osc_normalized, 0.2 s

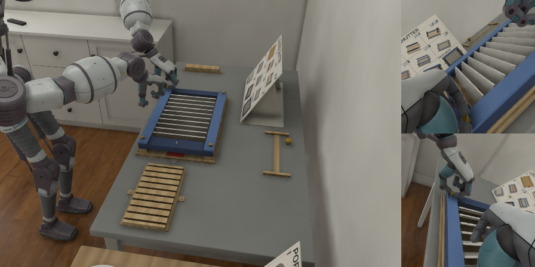R 623 -46 924, 0 -1 -100, 47 88 -1, 29, tips 24 24 134, 24 93 136, 9 55 93. L 629 201 858, 10 -2 -99, -97 22 -10, 2, tips 22 -42 132, 28 -73 136, 9 -55 79. Base. Camera 1044 -1325 1736, -13 80 -59, 99 17 0

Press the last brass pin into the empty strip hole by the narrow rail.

[0.000, 0.000, 0.000, 0.000, 0.000, 0.000, 0.50, 0.000, 0.000, 0.000, 0.000, 0.000, 0.000, 0.000, 0.000, 0.000, 0.000, 0.000, 0.000, 0.000, 0.000, 0.000, 0.92, 0.000, 0.022, 0.001, -0.009, -0.024, 0.001, 0.000, 0.000, 0.000, 0.000, 0.000, 0.000]
